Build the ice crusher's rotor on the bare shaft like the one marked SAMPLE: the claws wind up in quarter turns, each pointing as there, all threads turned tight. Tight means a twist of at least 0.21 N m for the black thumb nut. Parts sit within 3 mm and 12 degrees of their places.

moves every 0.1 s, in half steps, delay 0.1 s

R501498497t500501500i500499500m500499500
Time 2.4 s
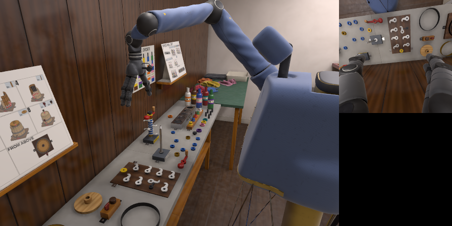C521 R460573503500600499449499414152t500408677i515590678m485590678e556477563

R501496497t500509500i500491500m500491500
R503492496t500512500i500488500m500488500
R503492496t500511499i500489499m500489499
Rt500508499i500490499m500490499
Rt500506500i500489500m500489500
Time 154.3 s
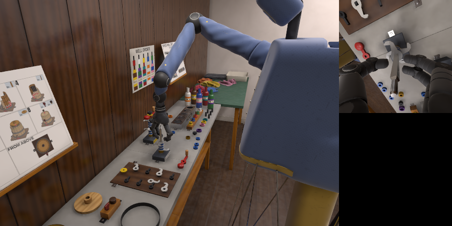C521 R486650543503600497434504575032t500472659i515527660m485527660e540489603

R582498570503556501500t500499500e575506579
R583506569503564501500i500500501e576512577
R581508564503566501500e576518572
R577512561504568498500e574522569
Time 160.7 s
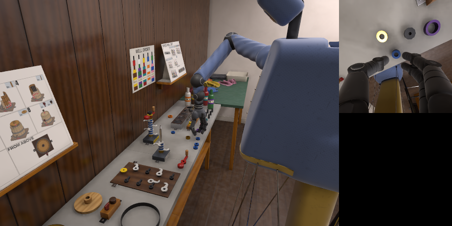C521 R545666594502600501581498559032t500472677i515526678m485526678e609519654

R497518499501540502500e528580513
R499520498503536501500e523572511
R499522498502526499500e515550508
R501522497500514500500e506528504
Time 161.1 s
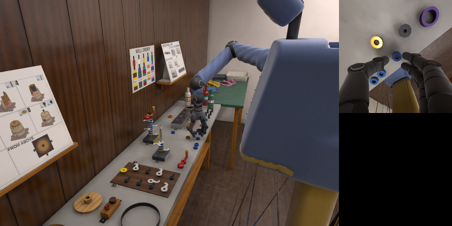C521 R545671594502600501593498537032t500472677i515526678m485526678e613533657

R501522497
R501520497
R503518496t500504500i500496500m500496500
R501508497t500505500i500495500m500495500
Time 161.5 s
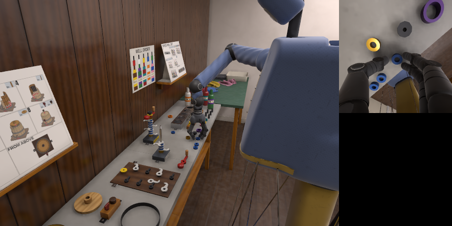C521 R545676594502600501594498533031t500472676i515526678m485526678e613537657

Ri500495500m500495500
Rt500505500i500495500m500495500
Rt500505500i500495500m500495500
Rt500505500i500495500m500495500
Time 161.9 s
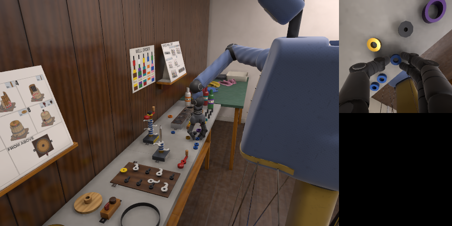C521 R545676594501600500594499533023t500475677i515520678m485521678e614538657

Rt500502499i500499499m500499499
Rt500504499i500498499m500498499
Rt500506498i500497499m500497499
Ri500497499m500497499
hold
R504504498
hold
R504502498
R504496498
R504486498
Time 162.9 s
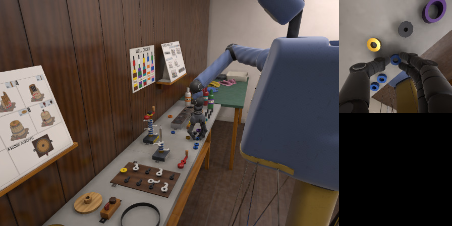C521 R545676594501600500594499533020t500476676i515518678m485519678e614538657

R501468497
R497452493
R486438484502506499500
R473428471500512500500e476462491
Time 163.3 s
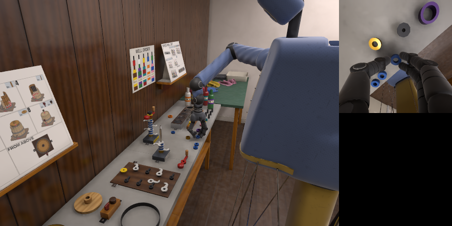C521 R545670594502600501594498533020t500477676i515519678m485519678e615535657

R454420453500518500500e448450485
R438418439500524500500
R429418429500532500500
R428420428500536500500
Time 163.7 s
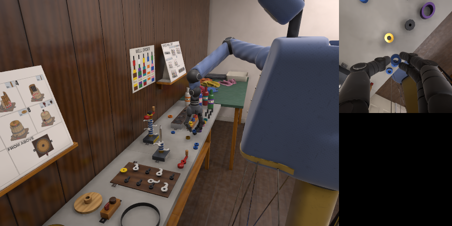C521 R536655585501600500598499521020t500477676i515519678m485520678e604525654

R427424426500538500500e418458466
R427426426500538500500e417454460
R425426425500540500500e420456458
R424428423501540502500e421462454
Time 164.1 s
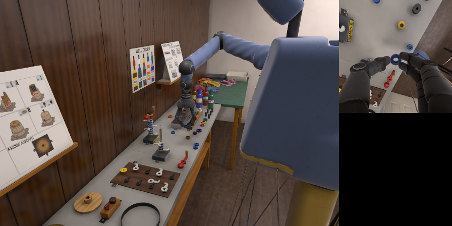C521 R521639570501600500600499494020t500477676i515519678m485520678e585516646

R424430423501540502500e423462450
R423436421501538502500e423458444
R422444420498534501500e424428428
R422454420498528501500e425408412
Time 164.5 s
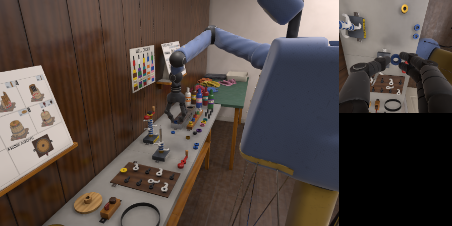C521 R504625555501600501594500466020t500477676i515519678m485520678e568506634

R428472428501522502500e432434422
R436492435501516502500e439482440
R454506453498510501500e454510464
R468508469
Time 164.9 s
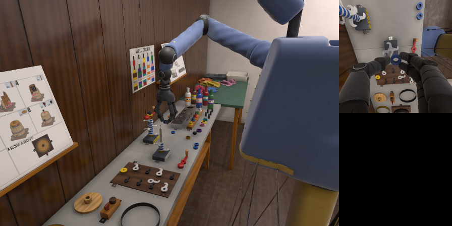C521 R489619539501600501587500450020t500477676i515519678m485520678e552493617

R486502484
R496498491
R502496495501500502500
hold
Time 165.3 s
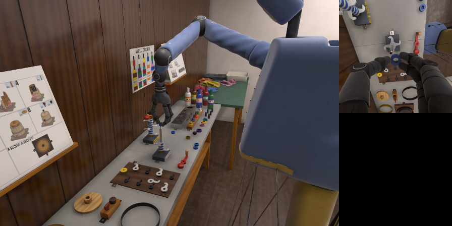C521 R485620535501600500586499449020t500477676i515519678m485520678e548494614

hold
hold
hold
hold
R501498497
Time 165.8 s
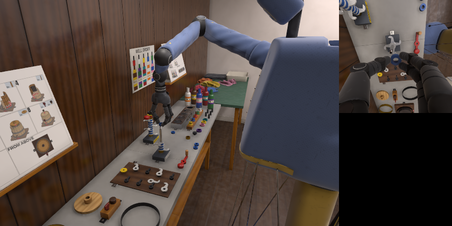C521 R485620535500600500586500449020t500477676i515519678m485520678e548494614

hold
R499498498
R496502511
R491506524
R491510524
R495512513
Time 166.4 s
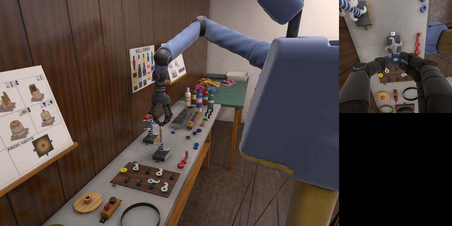C521 R484621538500600500586500449020t500477676i515519678m485520678e549494615

R499516503
R499518498
R500526496
R501532497
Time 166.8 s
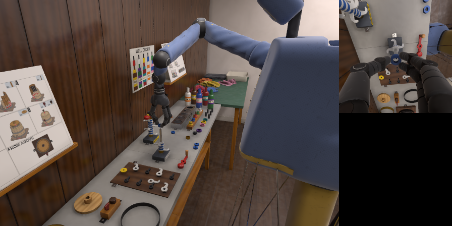C521 R483624540500600500586500449020t500477676i515519678m485520678e548497616

R501538497
R501542497e489528501
R501556497e485538501
R501566497e483546501
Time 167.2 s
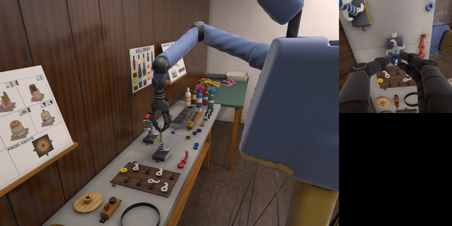C521 R483633540500600500586500449020t500477676i515519678m485520678e546502616

R503566496e483552501
R503558496e488544503
R501540497e492532502
R501524497
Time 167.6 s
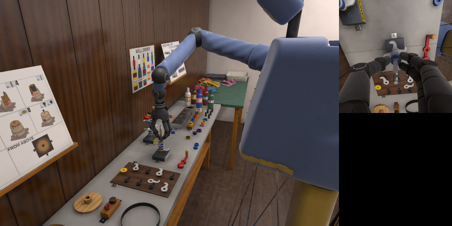C521 R483646540501600500586500449020t500477676i515519678m485520678e542511616

R501510497
hold
hold
hold
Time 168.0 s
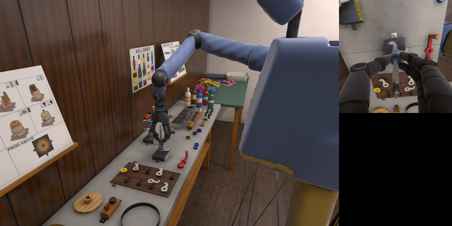C521 R483650540500600500586500449020t500477676i515519678m485519678e542513616

Rt500502499i500498499m500498499
Rt500501500i500499500m500499500
Rt500499500i500501500m500501500
Rt500497500i500503500m500503500
Rt500496500i500504500m500504500
Rt500496500i500504500m500504500
Rt500499500i500505500m500504500
Rm500503500
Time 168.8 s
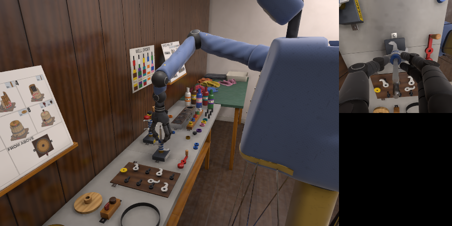C521 R483650540500600500586500449028t500472677i515522678m485523678e542514616

R499492494t500499500i500504500m500503500
R494478487t500499500
R487468473
R476470454
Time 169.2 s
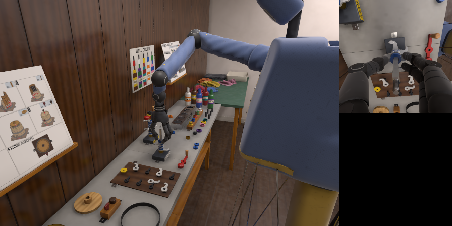C521 R482648539500600500586500449033t500471677i515527678m485527678e541513615

R474482431500502500500
R483494408500504500500e449504442
R496504393500506500500e442514434
R507512379500506500500e439522427
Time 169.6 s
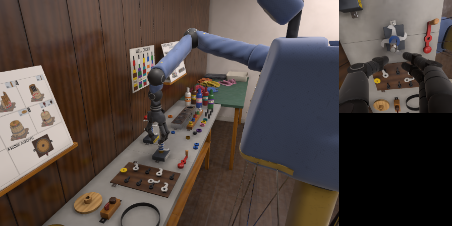C521 R478645526500600500585500447034t500471677i515528678m485527678e534511606

R515520373500508500500e439528423
R519524372500508500500
R522524373498508501500
R524526373497508499500
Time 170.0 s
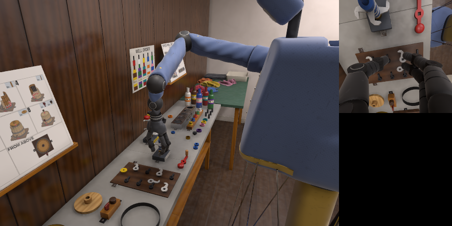C521 R480648501501600500582500443034t500471677i515528678m485527678e521516589

R525528375499508498500
R523530376500508500500e452536403
R520532389
R517532410498504501500
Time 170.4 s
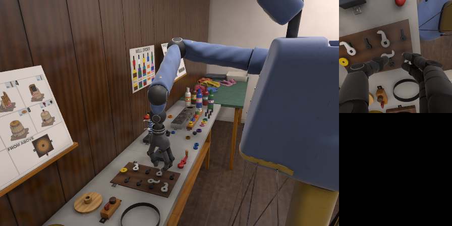C521 R485655475501600500578499438034t500471677i515528678m485527678e510524570

R514532440
R508532470
R504526489
hold
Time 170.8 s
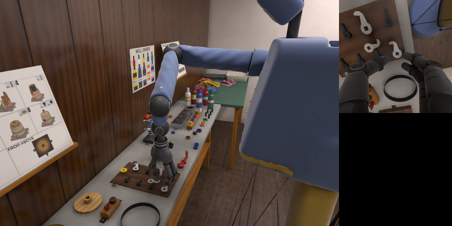C521 R488662461501600500577499436034t500471677i515528678m485527678e505531558

hold
hold
hold
hold
R502500499
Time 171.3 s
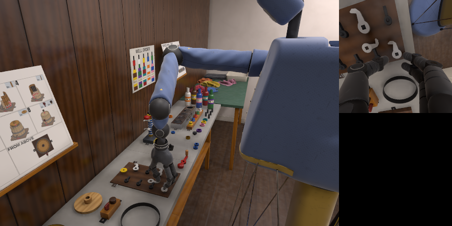C521 R488664461501600499577499437034t500471677i515528678m485527678e505532558

hold
hold
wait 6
R504518500
R508536503
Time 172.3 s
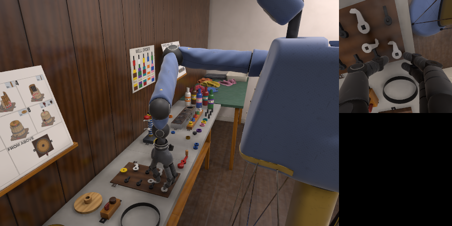C521 R488664461501600499577499437034t500471677i515528678m485527678e505532558

R507540501
R503532501
R502526499
R502522499
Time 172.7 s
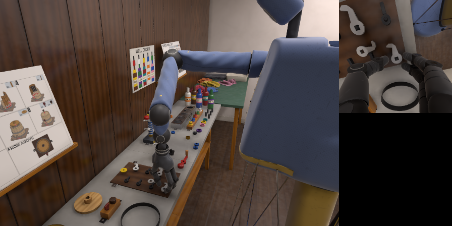C521 R489671462501600499577498437034t500471677i515528678m485527678e504538558

hold
hold
R501502497t500505500i500495500m500495500
hold
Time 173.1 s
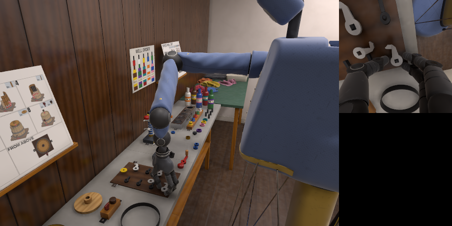C521 R489674462501600499577499437034t500471676i515528678m485527678e504540557

Ri500495500m500495500
R502502499t500505500i500495500m500495500
Rt500505500i500499500m500495500
Rt500505500m500499500
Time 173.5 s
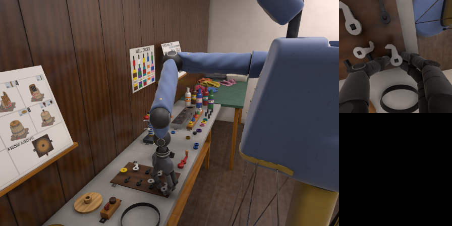C521 R489674461500600499577499437025t500475677i515523678m485522678e504540557

Rt500502499i500497499m500498499
Rt500505498i500494498m500495498
Rt500508496i500491497m500492497
hold
Ri500493498
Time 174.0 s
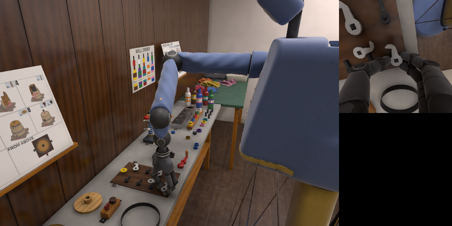C521 R489674461500600499577499437022t500476676i515522678m485521678e504540557

Rt500508498
hold
hold
R502492499e501492502
R502482499e501482502
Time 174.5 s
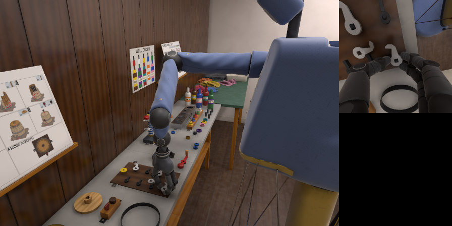C521 R489674461501600499577499437022t500477676i515522678m485520678e504540557

R500464500e503472505
R499450503500502500500e505470511
R500432518500512500500e512462530
R499414536500522500500e520450546
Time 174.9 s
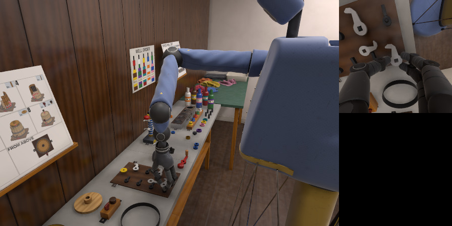C521 R489667462501600499576499436022t500477676i515522678m485520678e505535558

R494406558500536500500
R493404574502548499500
R489406585502558499500
R489410589500562500500
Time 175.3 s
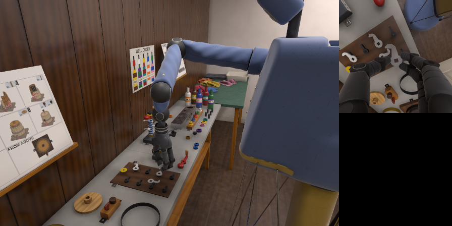C521 R487647475500600499555499417022t500477676i515522678m485520678e510524571

R491418593500566500500e554460592
R491422597502570499500e557460588
R489432603502570499500e560468585
R486442606502570499500e562468579
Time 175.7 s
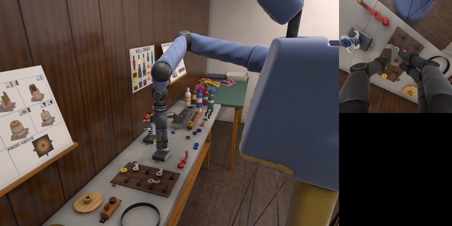C521 R485630496499600499509499400022t500477676i515522678m485520678e521515590

R486454611501568497500e569424562
R486462615501564497500e572408550
R487472619502560499500e571442557
R487484619502554499500e564486565
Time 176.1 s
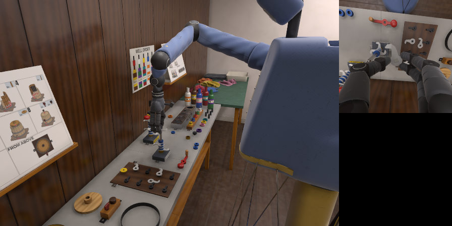C521 R482621520500600499462499407022t500477676i515522678m485520678e536501604

R488498610502542499500e555476547
R491508593502530499500e544476532
R492508563503518501500e529492524
R495506540e519506522
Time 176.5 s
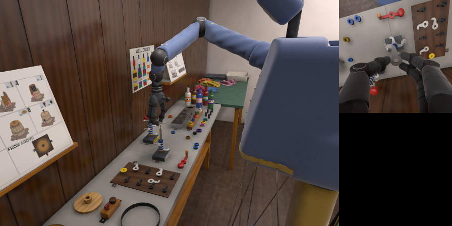C521 R480622542501600499438500422022t500477676i515522678m485520678e548495615

R498504519
hold
hold
hold
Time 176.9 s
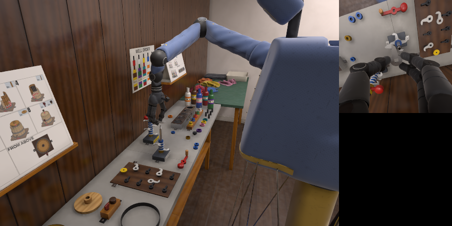C521 R479623546500600500437500423022t500477676i515522678m485520678e550496617

hold
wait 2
R500496496
hold
hold
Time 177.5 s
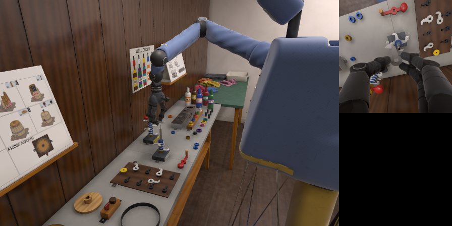C521 R479622546500600500437500423022t500477676i515522678m485520678e550496617

hold
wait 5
R512502483500498500500
R523506469
R523510469500498500500
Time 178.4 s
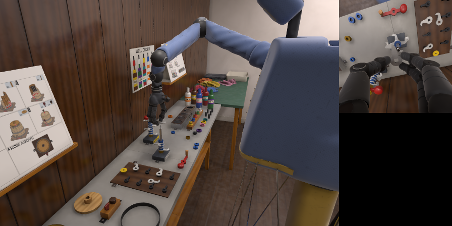C521 R480623544500600500437500422022t500477676i515522678m485520678e550496617

R516512477500498500500
R507514488
R502514495
R501520497
